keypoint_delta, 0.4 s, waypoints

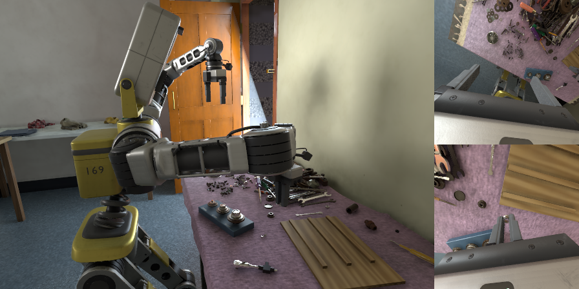R 184 380 745, 1 100 0, 55 0 -84, 12. L -11 100 1111, -1 100 0, 50 0 -87, 110. Base. Camera 472, -1 25 97, 100 4 0

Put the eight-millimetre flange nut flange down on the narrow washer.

R412499550499500483498500516 L500500500 B500500500
